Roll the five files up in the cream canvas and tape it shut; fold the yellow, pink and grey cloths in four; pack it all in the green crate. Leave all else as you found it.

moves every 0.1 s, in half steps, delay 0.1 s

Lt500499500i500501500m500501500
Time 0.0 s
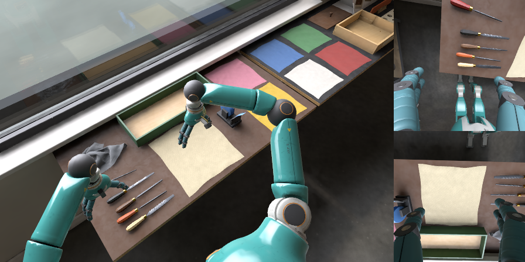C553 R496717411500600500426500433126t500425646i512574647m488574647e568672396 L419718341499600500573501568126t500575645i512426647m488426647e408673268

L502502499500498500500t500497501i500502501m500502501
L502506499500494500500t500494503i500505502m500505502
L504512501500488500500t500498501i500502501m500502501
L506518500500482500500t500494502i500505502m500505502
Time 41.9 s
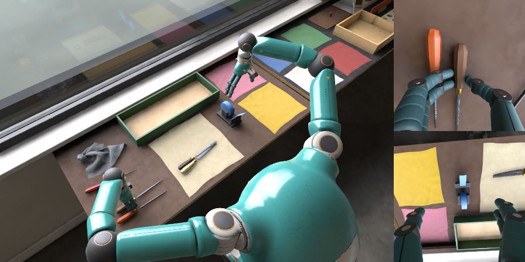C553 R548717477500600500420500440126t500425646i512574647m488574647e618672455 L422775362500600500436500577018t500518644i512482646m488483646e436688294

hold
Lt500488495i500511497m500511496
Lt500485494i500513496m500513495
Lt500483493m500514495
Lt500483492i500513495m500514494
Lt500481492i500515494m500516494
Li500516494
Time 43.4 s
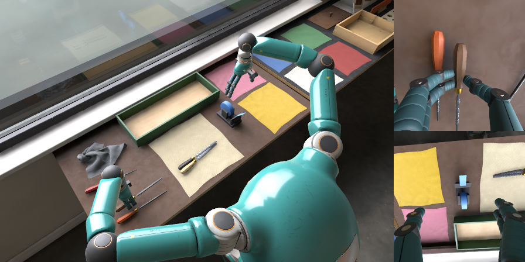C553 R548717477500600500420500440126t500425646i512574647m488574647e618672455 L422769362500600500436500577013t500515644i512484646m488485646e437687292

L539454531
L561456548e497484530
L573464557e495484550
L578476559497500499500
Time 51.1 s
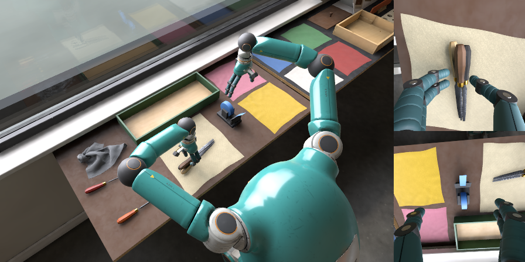C553 R548717477500600500420500440126t500425646i512574647m488574647e618672455 L487764412500600500433500574037t500528645i512474646m488474647e447688351

L464468465
L445472446
L431480434
L429490430500502500500
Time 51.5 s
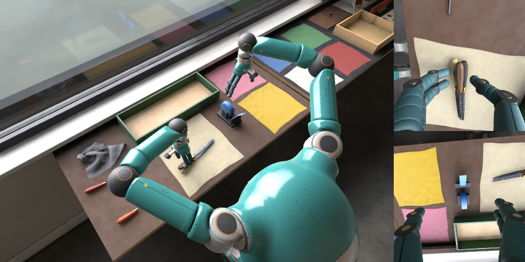C553 R548717477500600500420500440126t500425646i512574647m488574647e618672455 L477758403500600500433500574038t500528645i512473646m488473647e442685341

L433496433500504500500e478494412
L433500433500504500500e485494413
L431502430500504500500e491496413
L433504427500504500500e496496409
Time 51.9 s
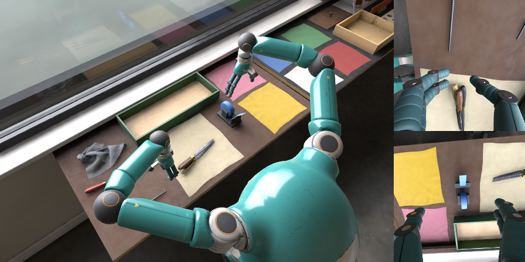C553 R548717477500600500420500440126t500425646i512574647m488574647e618672455 L462757388500600500435500576038t500528645i512473646m488473647e437683321

L433502427500504500500
L433502427500506500500
L435504428
L439504433498504501500
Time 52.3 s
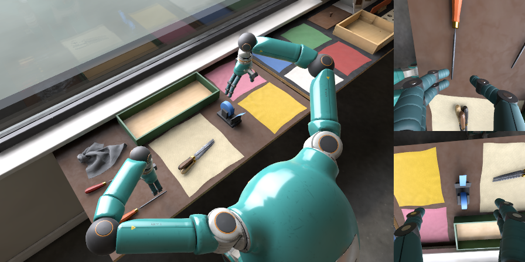C553 R548717477500600500420500440126t500425646i512574647m488574647e618672455 L446758372501600501438500578038t500528645i512473646m488473647e436683301

L442504437499504503500
L446506444501504502500
L453508452500504500500
L463510462500504500500
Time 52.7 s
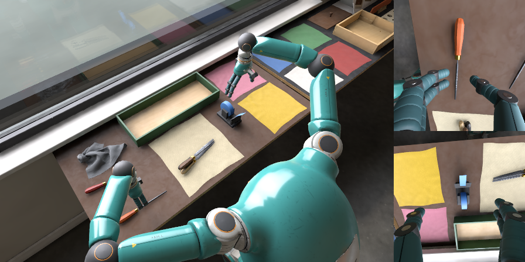C553 R548717477500600500420500440126t500425646i512574647m488574647e618672455 L434759359500600500440500580038t500528645i512473646m488473647e439683286

L467514471
L474524477
L481532481
L488530487
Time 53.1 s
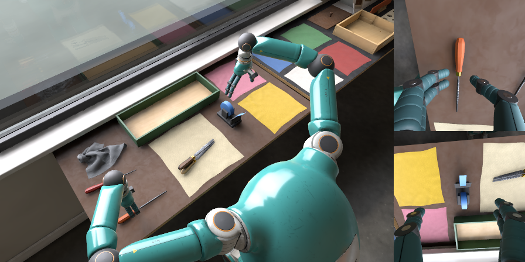C553 R548717477500600500420500440126t500425646i512574647m488574647e618672455 L427763352500600500441500581038t500528645i512473646m488473647e441684281

L493524492
L497514497
hold
hold
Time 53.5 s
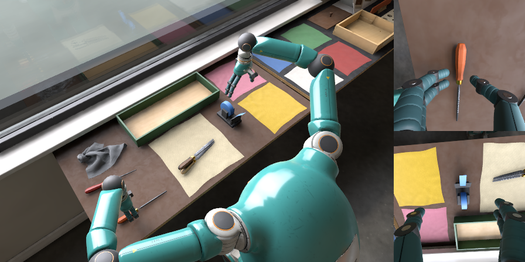C553 R548717477500600500420500440126t500425646i512574647m488574647e618672455 L426768351500600500441500581038t500528645i512473646m488473647e441684281

hold
L500506500
L500514500m500501500
L499522498t500497499i500503499m500503499
L499524496t500498500i500501500m500501500
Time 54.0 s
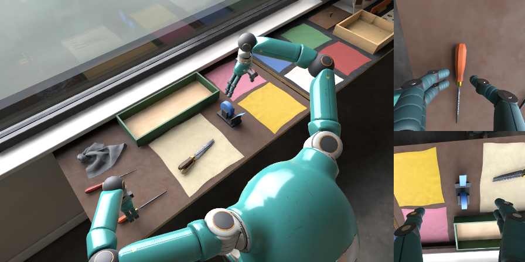C553 R548717477500600500420500440126t500425646i512574647m488574647e618672455 L426770351500600500441500581037t500528645i512474646m488474647e441685281

L499522496t500498500i500502500m500502500
L499518498t500495499i500504499m500505499
L500514500t500500501i500500501m500499500
L500510500i500499501
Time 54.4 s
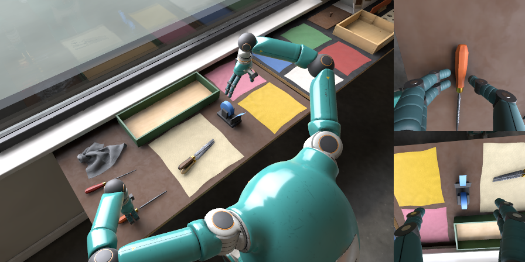C553 R548717477500600500420500440126t500425646i512574647m488574647e618672455 L425774350500600500441500581030t500524644i512477646m488477646e440686282

Lt500503501m500497501
L500502500i500499500
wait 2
Lt500497499i500502499m500502499
Lt500494499i500505499m500505499
Lt500489497i500508498m500508498
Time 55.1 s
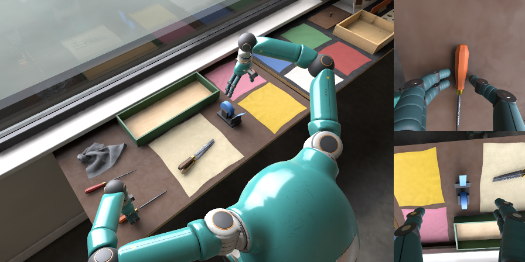C553 R548717477500600500420500440126t500425646i512574647m488574647e618672455 L425775350500600500441500581034t500526645i512475646m488474647e440686283

Lt500485495i500512497m500512497
Lt500501501i500500501m500500501
Lt500506503i500496502
Lt500502502i500499501m500499501
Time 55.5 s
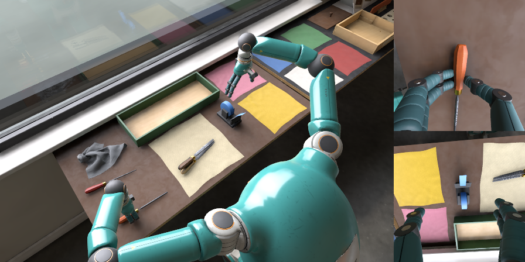C553 R548717477500600500420500440126t500425646i512574647m488574647e618672455 L425775350500600500441500581017t500517643i512482645m488482645e440686283

Lt500494499i500504499m500504499
Lt500488496i500509497m500509497
Lt500484494i500513496m500513496
Lt500493497i500507498m500506498
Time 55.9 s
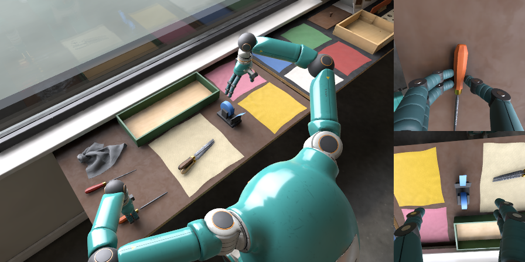C553 R548717477500600500420500440126t500425646i512574647m488574647e618672455 L425775350500600500441500581016t500516644i512483646m488483646e440686283

hold
Lt500489495i500510497m500509497
Lt500486494i500511496m500511496
Lt500482492i500515495m500514495
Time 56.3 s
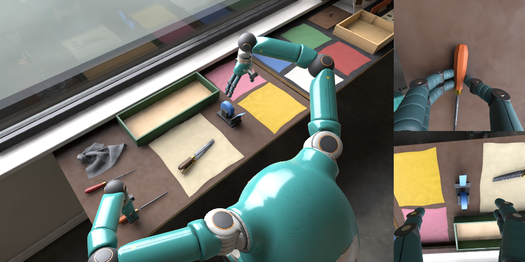C553 R548717477500600500420500440126t500425646i512574647m488574647e618672455 L425775350500600500441500581014t500515644i512484646m488484645e440686283

Lt500481491i500515494
Lt500481491i500516494m500515494
hold
Lt500481491
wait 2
L500490500
L500480500
